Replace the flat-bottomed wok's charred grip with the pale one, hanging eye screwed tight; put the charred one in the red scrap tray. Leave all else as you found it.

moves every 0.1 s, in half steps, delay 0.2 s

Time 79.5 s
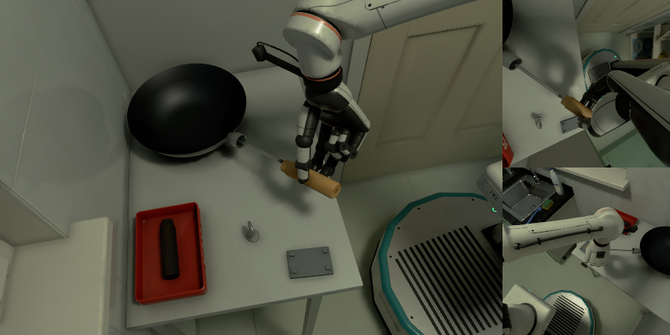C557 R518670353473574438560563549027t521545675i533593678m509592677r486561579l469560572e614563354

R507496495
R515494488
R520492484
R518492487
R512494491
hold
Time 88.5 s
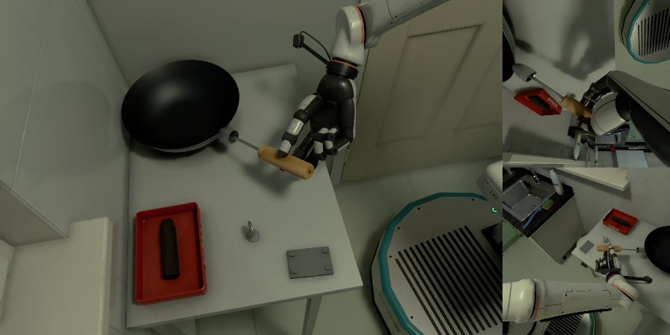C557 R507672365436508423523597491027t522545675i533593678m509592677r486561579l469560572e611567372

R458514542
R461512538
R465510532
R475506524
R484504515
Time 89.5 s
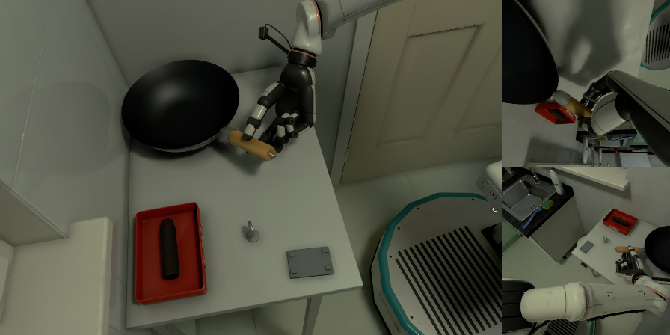C557 R489679382436508423523597491027t521545675i533593678m509592677r486561579l469560572e597582383

Rt500499500i500502500m500502500
Rt500498500i500502500m500502500
Rt500497500i500503500m500503500
hold
hold
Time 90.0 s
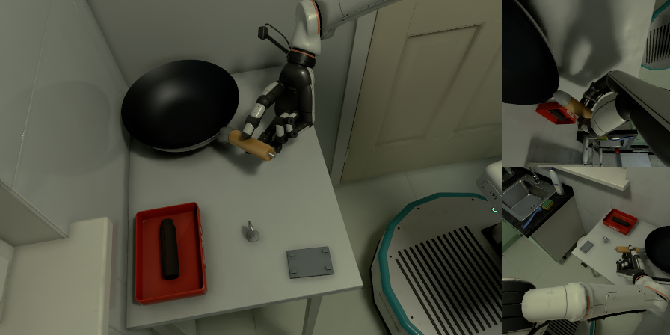C557 R489679382436508424523597491033t521542676i533596678m509596677r486561579l469560572e597582383

Rt501497500r500498503l500499502
Rt501497500i500499500m500499500r500497509l501497508
Rt501497501r500499507l501498505
Rt500498501m501500500r500499504l501498507
R503498501t500495500i500504500m500504500r500500503l501498506
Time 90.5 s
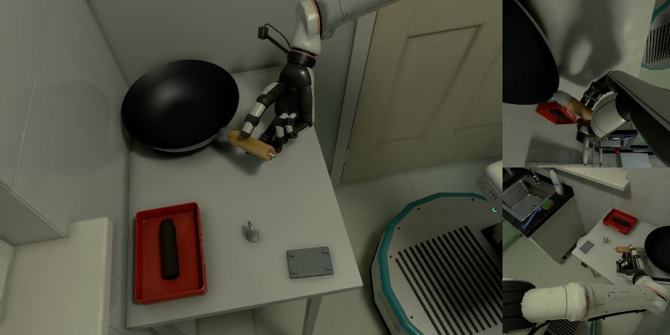C557 R489679382436508424523597491039t521538676i533598678m509598677r486558583l469558575e597582383

R509496507t500495500i500505500m500505500
R516496515r500500503l500500503
R525496527r500500503l500500501
R533492537502500499500t500498500i500501500m500502500r500500503
R537474535510498503500
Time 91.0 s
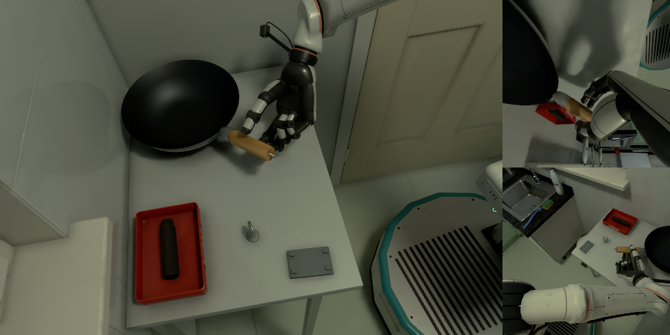C557 R491678384436508424523597491049t521532676i533602678m509601677r486558590l470555584e598582383

R537454529524492506500r500499502
R532436518549476516500
R527428505569460525500
R515434484575448529500
R504448464575444529500
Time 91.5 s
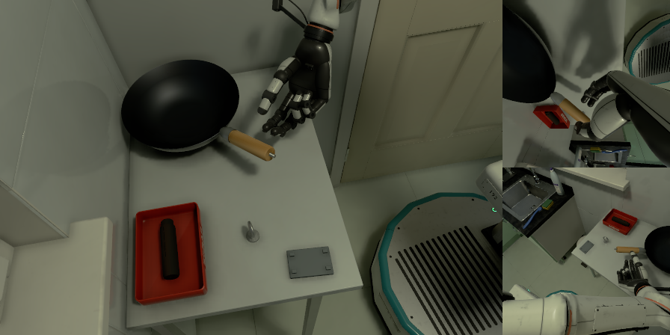C557 R500671392441520421517598512052t521530676i533603678m509603677r486557594l469555584e607573380

R495460453575442529500
R492464450573440528500
R488468445571438529500
R485472437566436528500
R481478428564432527500
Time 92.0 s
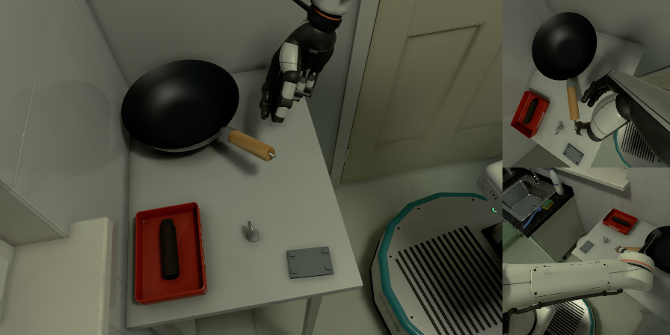C557 R503659384472564428469564570052t521530676i533603678m509603677r486557594l469555584e621561363

R476486419561428526500
R473500407558426523500
R474512397557424521500
R471530383553420521500
R470548377549420516500
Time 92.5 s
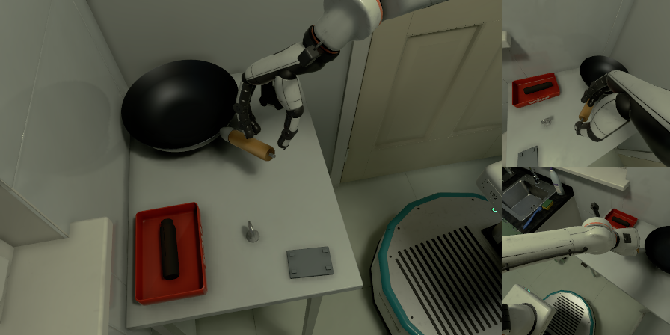C557 R497657367490594466415510552052t521530676i533603678m509603677r486557594l469555584e628557352

R473574388538430505500
R475592407524442495500
R481586439507464491500
R489564470494486489500
R496530489492498495500
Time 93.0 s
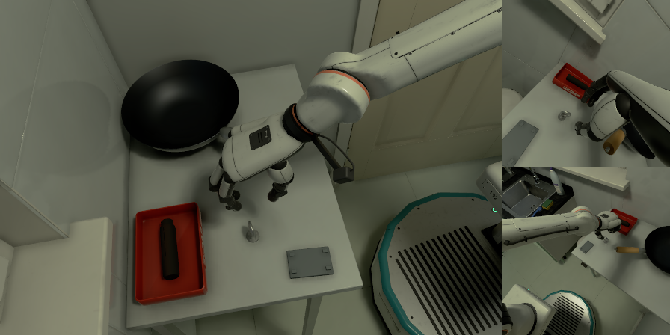C557 R489673339495600503401495485052t521530676i533603678m509603677r486557594l469555584e615561347

hold
hold
hold
R498516501500496500500t500503500i500498500m500498500
R497534503501494502500t500508500i500492500m500492500
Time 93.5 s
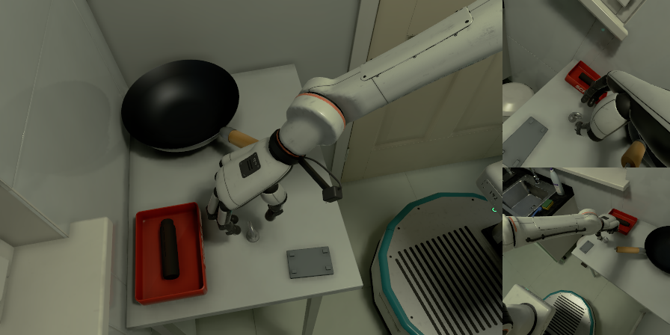C557 R488682335500600500402500479052t521530676i533603678m509603677r486557594l469555584e608565347

R499544503501496502500t500511500i500488500m500489500
R501544502t500510500i500490500m500489500
R500546500500498500500t501507499i500497499m500497499r500501498l501500499
R503544501t500499500i500499500m500499500r500501500l501500500
R503532501t500498500
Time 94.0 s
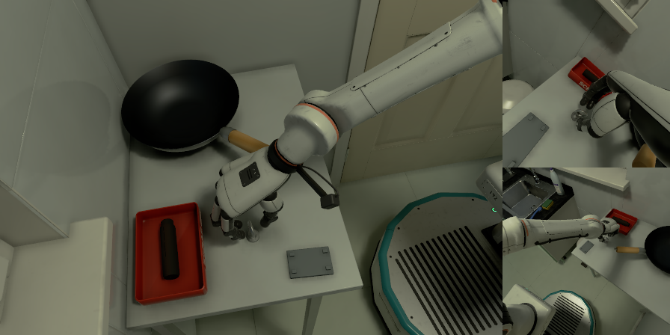C557 R487691336500600501403500476031t521540676i533592678m509593678r486557594l469555584e603568347

R503520501t501511497i499493498m500493498r500500498l500500499
R502514499t500501500i500499500m500499500r499500500l500500501
R502516499t500503500i500498500m500499500l500500501
Rt501512497i500494499m500495499r500500498l500501498
Rt500499501i501502501m500500501r500500501l501500500
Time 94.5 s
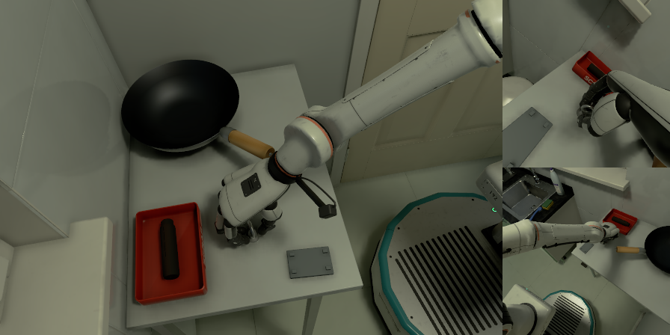C557 R487700336500600501403500475018t522548675i533587677m509588676r486557592l470555584e599571347

Rt500506498i500497499m500496499r500500498l501500498
Rt499497501i500502501m500501500r500500496l501501496
Rt499496501i500503501m500501500r500500496l501500496
R504498500t499495502i500502501m500501501r500500496l500500497
R504490500i501503501m500501501r500501498l500500499
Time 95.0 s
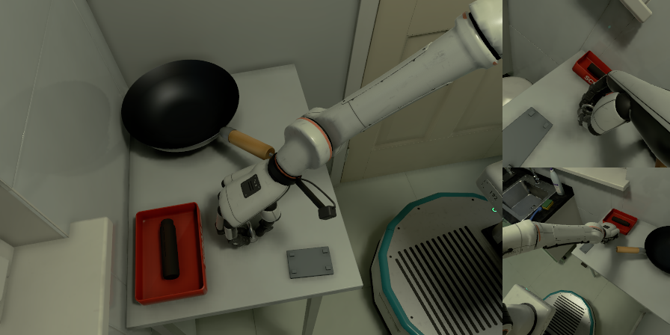C557 R486700336499600501403499475014t522551674i533585677m509587677r486557591l470556582e598571347

Rt500496501i501503501m500501501r500501500l500501500
R502492499t500497500m500502500r500500506l500499506
hold
Rt500499500i500501500m500501500r500500503l501499503
Rr500500501l501500501
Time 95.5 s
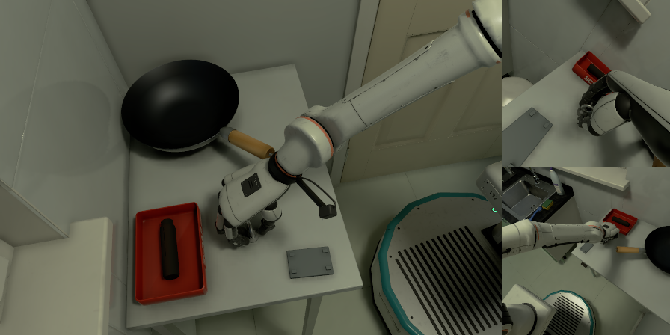C557 R487699336500600501403500475023t521545676i534589678m509589678r486557589l470556581e599571347

Rt500501501i500497500m500498501
Rt500504500i500495500m500495500
Rt500504500i500495500m500495500
Rt500505500i500494500m500494500
Rt500504500i500495500m500495500
Rt500504500i500495500m500494500
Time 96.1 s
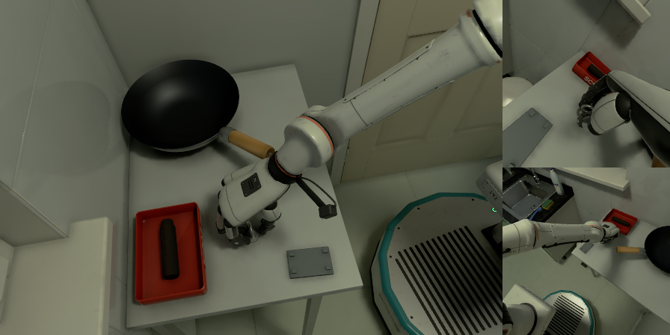C557 R487699336500600501403500475018t521546676i534585678m509586678r486557593l470555585e599571347

Rt500504500
Rt500501499m500499499
Rt500505498i499497499m500498498r500500498l500501498
Rt501509497i499495498m500496497r500500496l501500496
Rt501511497m500495498r500500496l501501496
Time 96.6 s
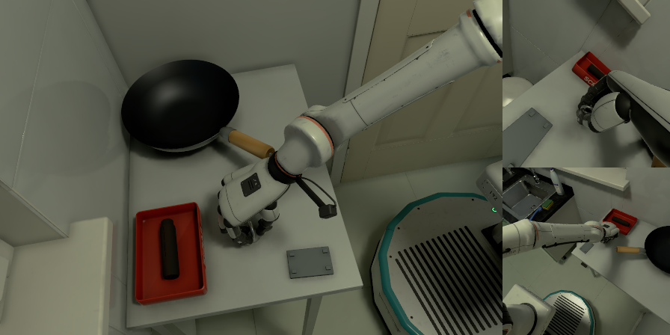C557 R487699336500600501403500475009t521550677i534580679m509580679r486557593l470555585e599571347

Rt501509498r500500496l501501496
Rt500506498i499497499m500497499r500500496l501501496
Rr500500496
Rr500501496l500501497
Rr499501496l500501497
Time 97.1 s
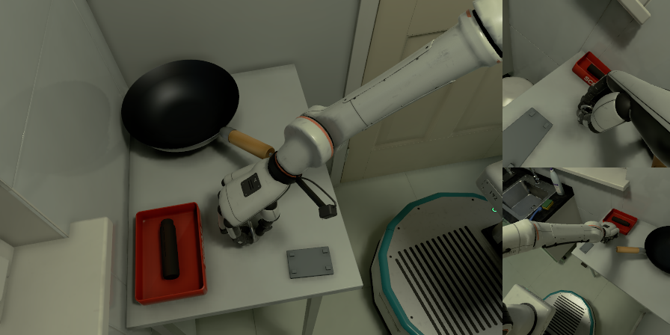C557 R487699336500600501403500475007t522551676i534579678m509580678r486557588l470557579e599571347

R503488501
R503478501r499501497l500501497
R502464499
R502458499498502501500
R507460495490514502500t501507499r500502498l500501499
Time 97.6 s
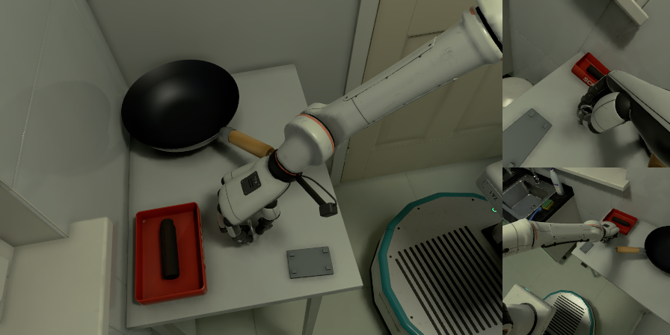C557 R487697336499600501403500475007t521551676i534579678m509580678r486558582l470558574e600570347

R513468489481528501500
R520472490477538507500
R524474495482542513500t501508497i499496498m499496498r500502499
R527476498505524519500t501510497i499495498m499495498
R526476496526504524500
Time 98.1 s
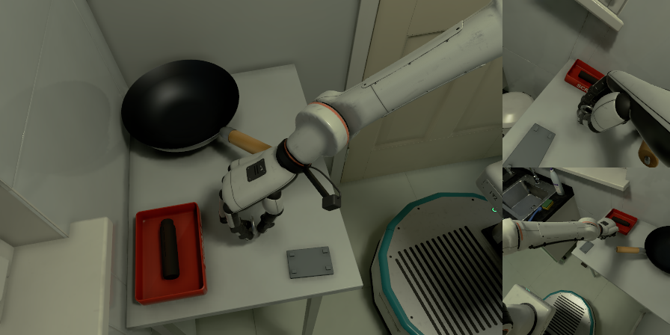C557 R489687333495599489400495494007t522551677i534579678m509580678r486560580l469559572e608565347

R526478501517516523500
R529478508493540522500
R531478514474560521500
R532478516461570521500
R532480518457576523500
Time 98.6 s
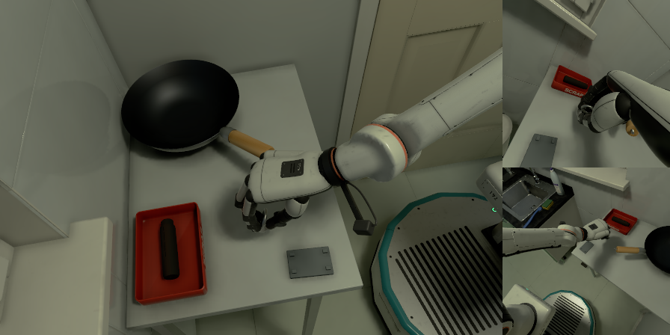C557 R494680333472596496405474519006t522552676i534579678m509580678r486561579l469559572e621559343

R536482521458578525500
R540484521461576526500
R543484522461578528500
R543484522464578529500
R543486522465578531500
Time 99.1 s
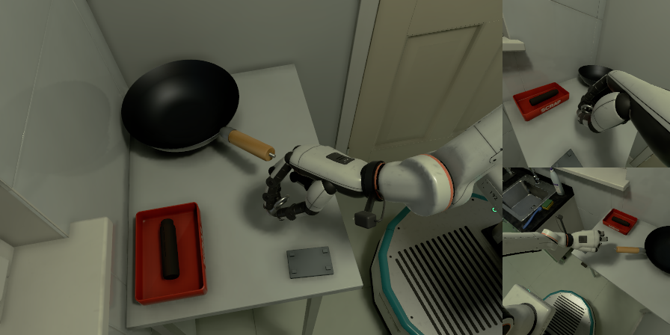C557 R502673338443581488451478584006t522552676i534579678m509580678r486561579l469559572e628557340

R534494521467578536500
R522500519472580538500
R513504517474578540500
R510508515476578543500
R506508517482576548500
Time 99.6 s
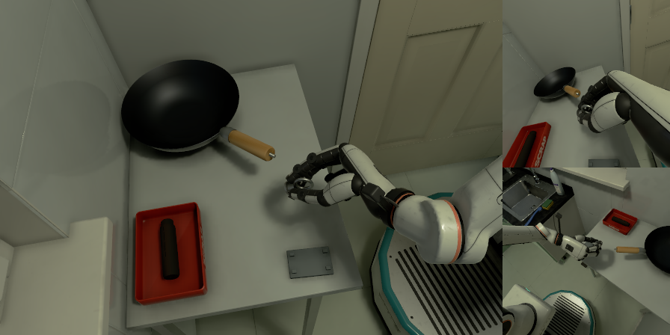C557 R511669345420557517525507597006t522552676i534579678m509580678r486561579l469559572e622560333

R501508519486572548500
R485512527490554540500
R471512537492532531500
R469508535496514517500
R473504525t500509497
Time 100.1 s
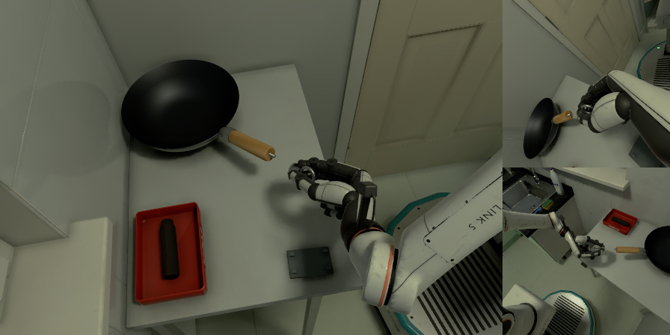C557 R512670353427530562568542560006t522552676i534579678m509580678r486561579l469559572e604571324

R485502512
hold
Rt500507498m500496499
hold
R499498503m500496498
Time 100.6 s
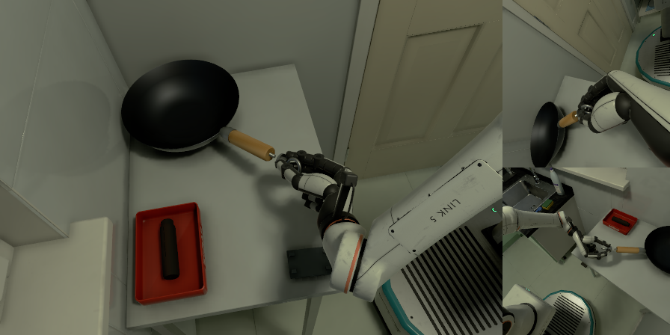C557 R507671359429526566568548555006t521552676i534579678m509580678r486561579l469559572e600574325

R496500506t500506498i499497499
R491502510m500497498
R490502512
R492500512500498500500
R493502509
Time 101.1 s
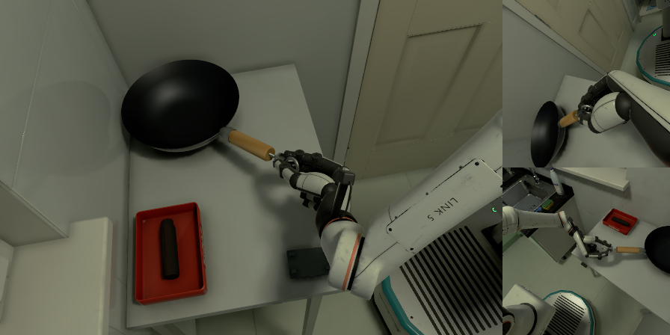C557 R506671360429526566568548555007t521552676i534579678m509580678r486561579l469559572e599574326

R495502508502498499500
R496500506513496489500
R498500505526490477500t500507498i499496499
R499500503540486465500t501508498i499495499m500496499
R500500504548482458500t501509497i499495498m500495498
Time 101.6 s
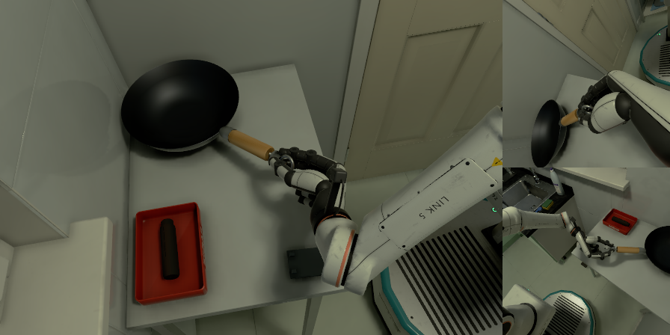C557 R504672362428526565569543558007t521552676i534579678m509580677r486561579l469559572e597576326

R497500503543484462500
R497500503534488472500
R496502506520494486500
R493502509
R493500509
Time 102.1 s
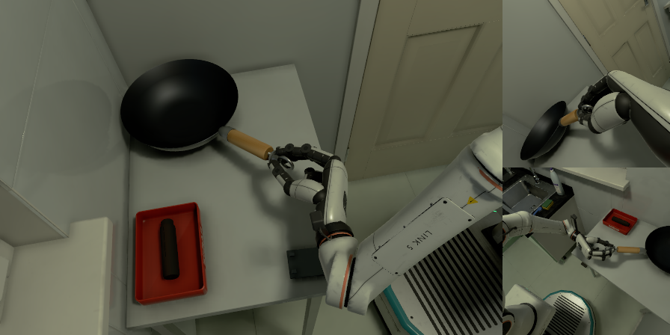C557 R503672362428526565566496575006t521552676i534579678m509580677r486561579l469559572e590583321

hold
hold
hold
R503498501
R506498498
R506496500
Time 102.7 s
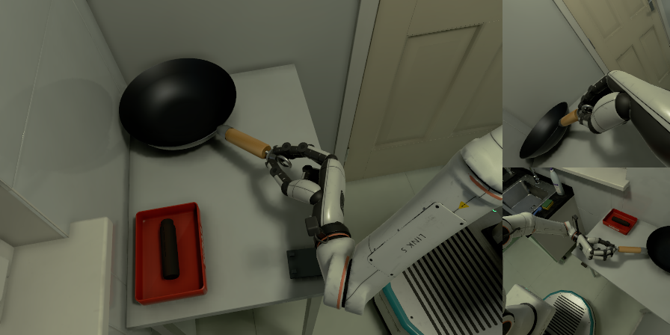C557 R502673363428525565565492575006t521552676i534579678m509580677r486561579l469559572e589585321

R506494500
hold
R503498501
hold
hold
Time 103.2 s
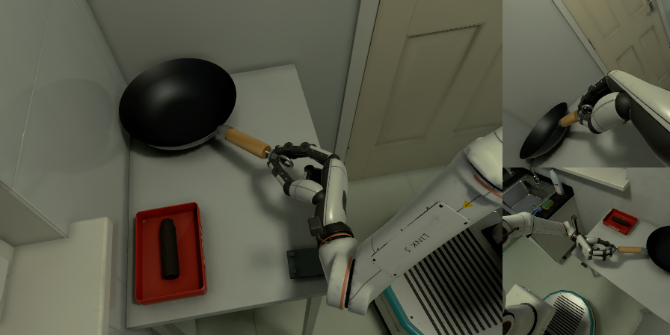C557 R503672363428525565565492575006t521552676i534579678m509580677r486561579l469559572e590584321

hold
R498498505
R494498507
R494500507
R494500507
R498500505
hold
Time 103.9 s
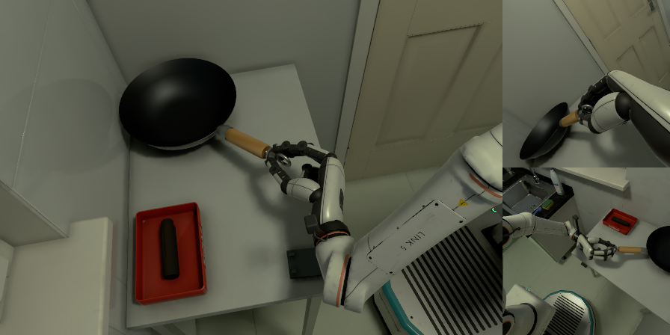C557 R502672364428525565566492575006t521552676i534579678m509580677r486561579l469559572e589585321

hold
hold
R498500505
R494500507
R496500506
hold
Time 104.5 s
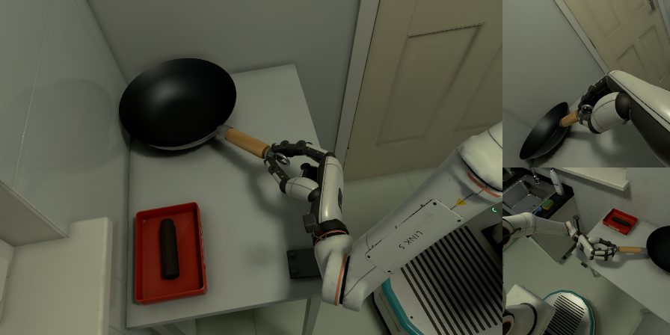C557 R501673365428525565565492575006t521552676i534579678m509580677r486561579l469559572e588585322

hold
R500498504482506515500t502518494i498491497m499492497r499499501l501499501
R500498504462514534500t503530488i496485494m499487494r500499502
R500498504448518548500t504534486i496483493m499485493r500500501
R500498504439522553500r500501499
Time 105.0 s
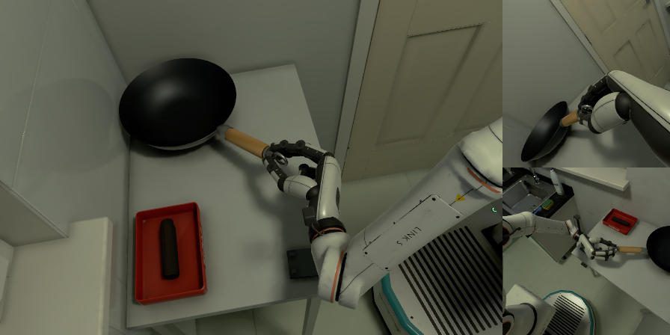C557 R501673365428525565568505573006t521552676i534579678m508579677r486561580l469559573e589584322

R500498504434522557500l500501499
R499498503432522558500t504531487
R501496504434520557500t503530488i496484493m499487494
R501496504434520557500t503528489i496485494m499488495
R502498506432522558500t503527490m500489495
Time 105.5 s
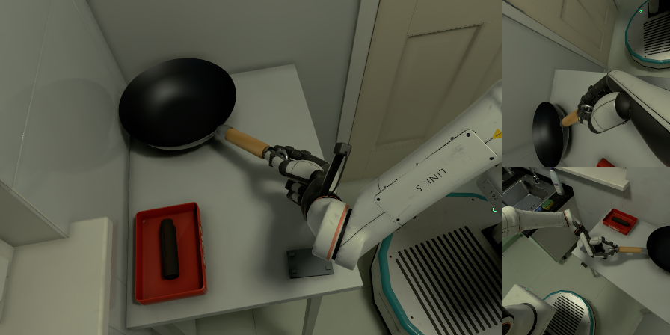C557 R500672365429524566558573536005t521553675i534579678m509579677r486561580l469559572e600572330

R501498504436520556500t503526490i497486494
R501498504444516549500t503525491m500490496
R501498504454514541500t502524491i497486495
R503498503472508523500i496487495m499490496
Rt502523492m499491496
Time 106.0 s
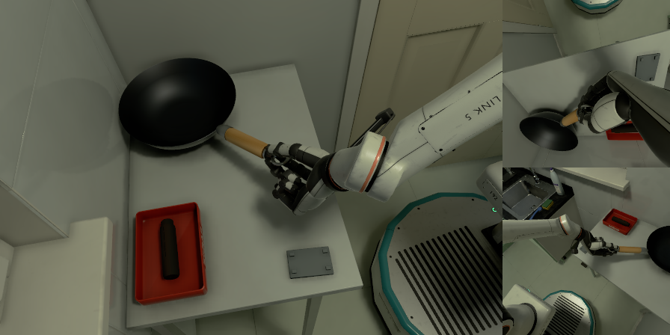C557 R501672366429525566514597479005t522553676i535579678m509579677r486561580l469560572e617561340

Rt502522492
Ri497487495
Rt501515495i498490496m500494497
Rt501514496i498491497m500495498
R499498503
Rt501515495
Rt501516494i498490496m500494497
Rt502518494i498489496m500493497
Rt502520493i497488495m500492496
Rt502522492i497487495m500491496
R499500503499500503500t501511496i498493497m500495498
R499500503497500503500t500499500i501500500m499500500
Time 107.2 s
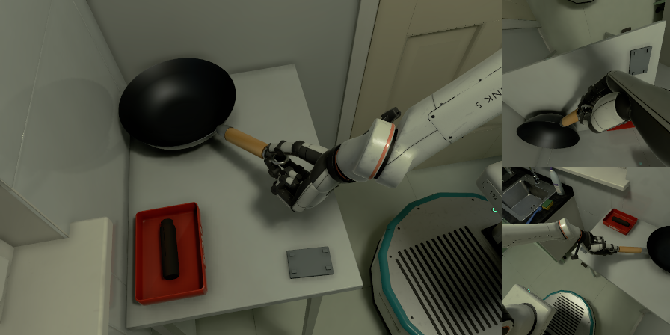C557 R501672366429525565507595471005t521553676i534579678m508579677r486561580l469560572e621559342

Ri500501500m500501500
Rt500499500i500502500m500502500
Rt500499500i500503500m500503500
Rt500498500i500503500m500504501
R504498500512498491500t500491500i500511500m500512501r500497504l501497503
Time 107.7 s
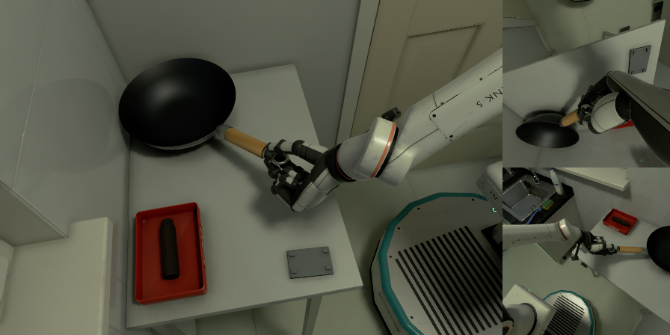C557 R501672366428525565506595469009t521550676i534581678m508580677r486561580l469560572e621559342

R512496493531490473500t500488500i499513500m501517501r500496505l500498504
R516494485549482456500t500491500i499510500m501515500r500498509l501497508
R518492480560478445500m501505500r500499506l501500505
R518494480569478440500m500499500l501500503
R519494482573476438500t500500501m500497501r500500503l501500502
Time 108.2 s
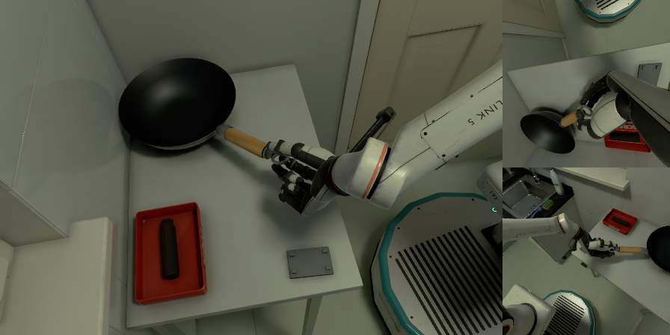C557 R503671364428525564531595497036t521539676i534594678m509598677r486558587l469556579e617561339

R515494484574476436500r500500503l500500502
R512494487575478437500r500500503l500500502
R507498491574476440500r500500503l500500502
R504498494574476440500
R503498497574476440500l501499502
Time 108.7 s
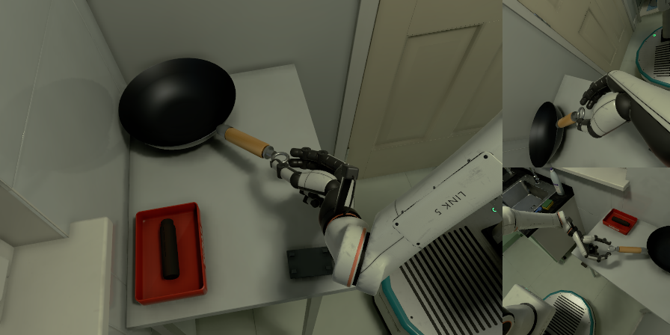C557 R507670360428527564569541560035t521539677i533595678m509595678r486557592l469556582e601572326

R500500500574476440500
R496502506574476440500
R492504507573474438500
R491504510573474438500t500506500i500495500m500494500
R490504512574474440500
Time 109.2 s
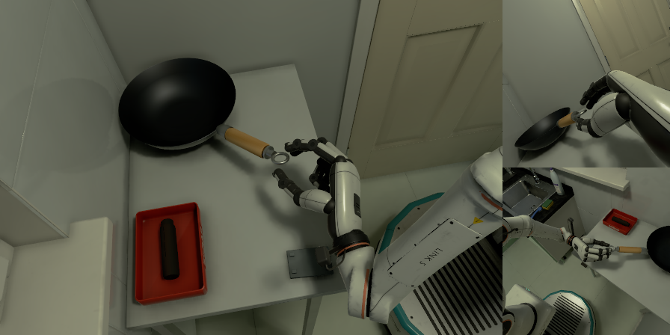C557 R507671359429527565549454574035t521539677i533595678m509595678r486557594l470555584e590585318

R488506513569474444500t500506500i500495500m500494500
R489506511558478450500t500505500i500495500m500494500
R493504509540484465500t500505500i500495500m500494500
R498500505518492487500t500505500i500495500m500494500
Rt500505500i500495500m500494500
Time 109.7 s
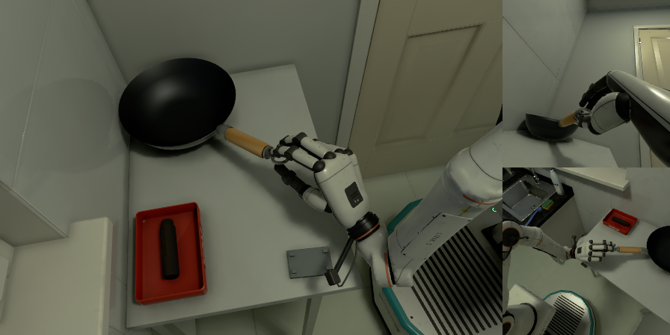C557 R504672362429526565496406533019t521546677i534587678m509586678r486557594l470555584e584590322

Rt500505500i500495500m500494500
Rt500506500i500495500m500494500
Rt500506500i500495500m500499499
Rt500506500i500495500
Rt500501499
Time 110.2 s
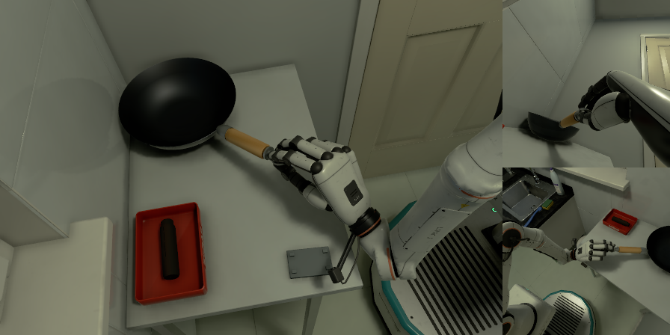C557 R503672362428525565493405529003t522555677i534580678m509578679r486557594l470555584e583590324

R503498501489504511500t501513495i498493497m499490497r500500498l500500499
R503498501468512529500t503526489i497487494m499485494r500500496l501500496
R501498502449518545500t505535484i496483492m498481491r500500496
R501498504438522556500r500500496l501501496
R503500503433526560500t505530486i496483493r500500496l501501496
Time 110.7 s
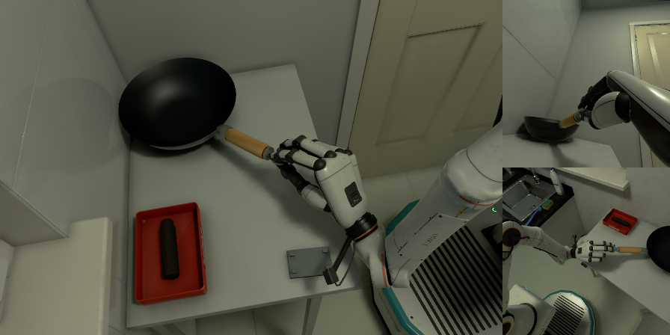C557 R503672363428525565509411544000t521561675i534576678m509576678r486557591l470555582e583591322

R504500500429526561500i496483492r500500496
R502500499427524562500r500501496l500501497
R503498501427524562500m500483490r499501496l500501497
R503498501426522560500
R502498499428522559500m499483491r499501496l500501497
